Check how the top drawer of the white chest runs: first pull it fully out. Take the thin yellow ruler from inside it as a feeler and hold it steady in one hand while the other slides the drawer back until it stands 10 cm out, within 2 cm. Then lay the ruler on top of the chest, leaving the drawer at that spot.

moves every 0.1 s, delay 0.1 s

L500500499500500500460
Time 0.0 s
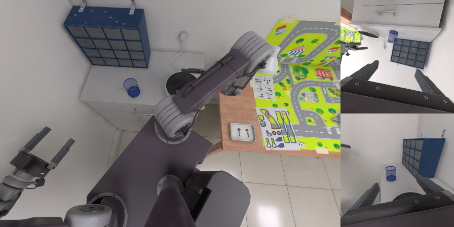C567 R508653361408525529524477594110e553576330 L384640288539515591408497540110e382571223

L503504502500501502460
R499499499 L508509505501502505460
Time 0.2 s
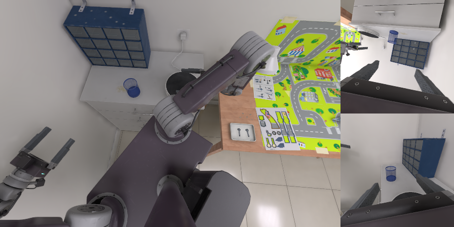C567 R508653361408525529524478594110e553576330 L384640288539516591408497540092e382571223

L513517509501503509460
L518523513502505512466
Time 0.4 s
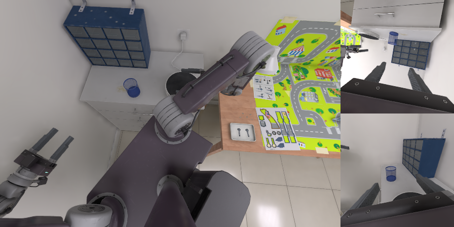C567 R508653361408525529524478594110e553576330 L386643289540517590409492542053e381572225

L523528516502506515500
L526532518502506517500
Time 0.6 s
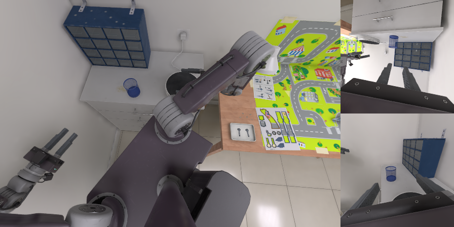C567 R508653361408525529524478594110e553576330 L392650294542520588414480546034e380575230

L528534518502507518500
L529535518502507518500
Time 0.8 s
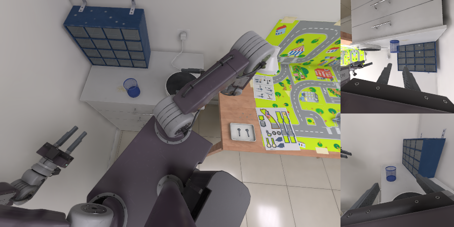C567 R508653361408525529524478594110e553576329 L397655297543523587418471549034e380577232

L528535518502507518500
L528535519502507518500
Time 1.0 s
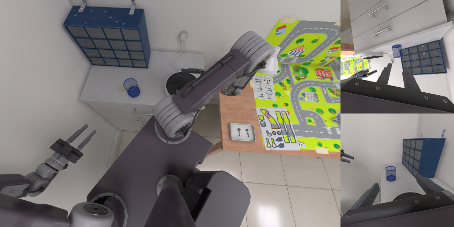C567 R508653361408525529524478594110e553576329 L403663301545527585425460552034e380580238

L528535519502507518500
L528535519502506518500
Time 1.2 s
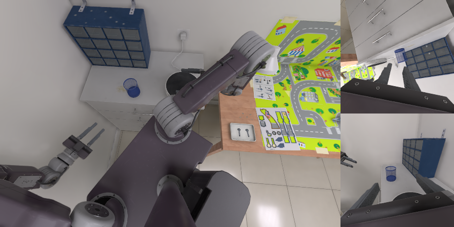C567 R508653361408525529524478594110e553576329 L411672306545533583437447556034e382587248

L528536519502506518500
L528536519502507518500
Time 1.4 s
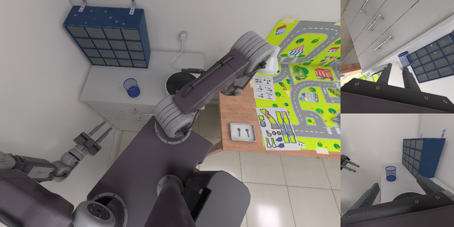C567 R508653361408525529524478594110e553576329 L415678309545536582444440557034e383589252

L528536520501507518500
L528536520502506518500
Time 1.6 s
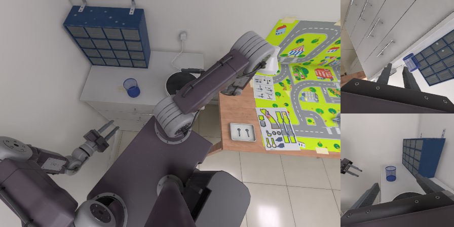C567 R508653361408525529524478594110e553576329 L422686314544541580456433559034e387594259

L529537521502506519500
L529538523502507519500
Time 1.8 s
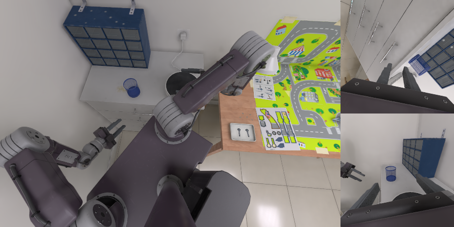C567 R508653361408525529524478594110e553576329 L428694318542546578468427560034e393599267

L528538525502506518500
L527538527502505516500
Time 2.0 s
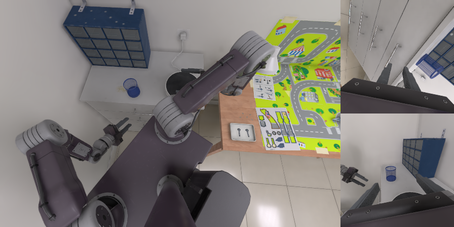C567 R508653361408525529524478594110e553576329 L434703323540550577482422560034e401604275

L527536529502505515500
L525534530502504513500
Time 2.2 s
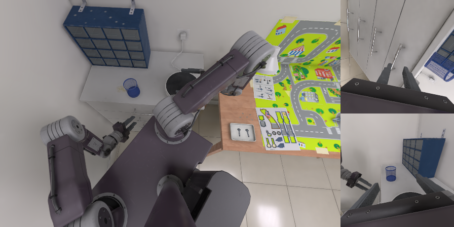C567 R508653361408525529524478594110e553576329 L440711329537553576494420560034e410610280

L520529529501503509500
L515523526501501504500
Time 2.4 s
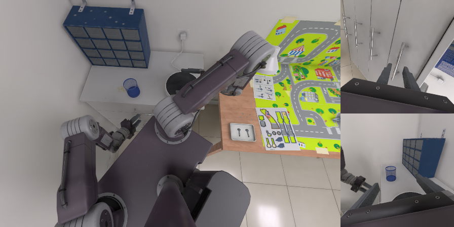C567 R508653361408525529524478594110e553576329 L447720337535556575504419559034e423618284

L510516522
L506511518
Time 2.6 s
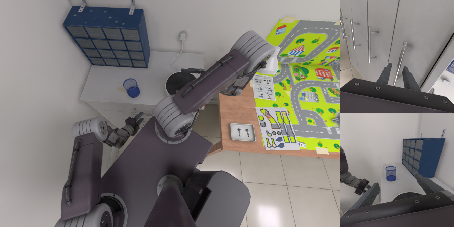C567 R508653361408525529524478594110e553576329 L449724340535556575505419558034e425621285

L503506512
hold
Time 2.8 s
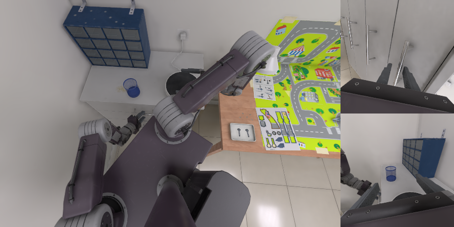C567 R508653361408525529524478594110e553576329 L450726344534556575505419558034e428624285

hold
hold
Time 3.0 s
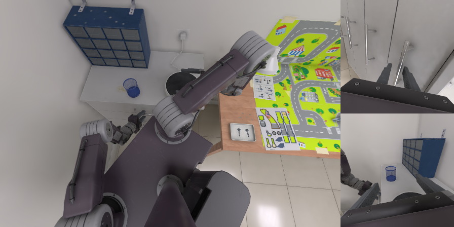C567 R508653361408525529524478594110e553576329 L451726345534556575505419558034e429625285

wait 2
L498499500
hold
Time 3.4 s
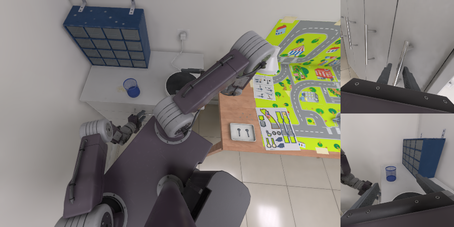C567 R508653361408525529524478594110e553576329 L450726345534556576505419558034e429625285

L499499499
hold
hold
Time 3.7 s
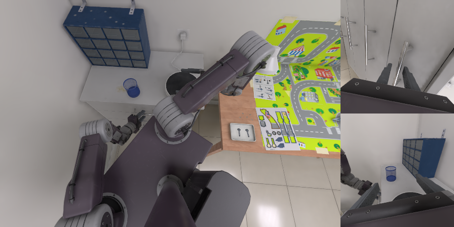C567 R508653361408525529524478594110e553576329 L450726345534556576504419558034e428625285

R500499499500500500460 L499499500500500500466
R500499499500500500460
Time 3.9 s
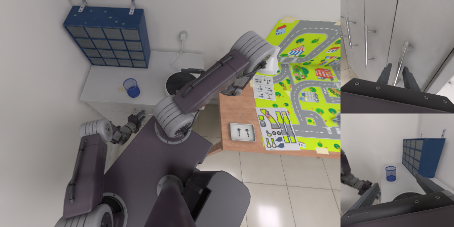C567 R508653361408525529524478594110e553576329 L450726345534556576505419558034e428625285

R499500500500500500460
R499500500500500500478 L500502498
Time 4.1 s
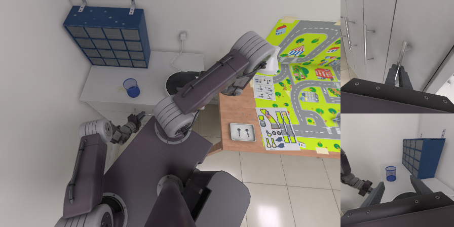C567 R508653361408524529524478594069e553576329 L450725345534556576505418558011e428624285

hold
R499499499
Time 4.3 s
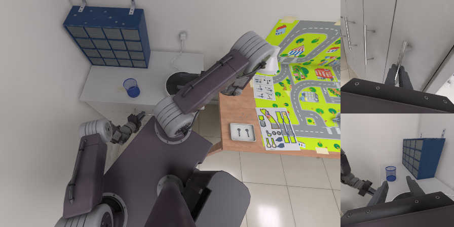C567 R508653361408524529524478594056e553576329 L450725345534555576505418558011e428624285

R498500498 L500502496
R496504494499500499500 L499502490
R493509489498499497500 L498502481
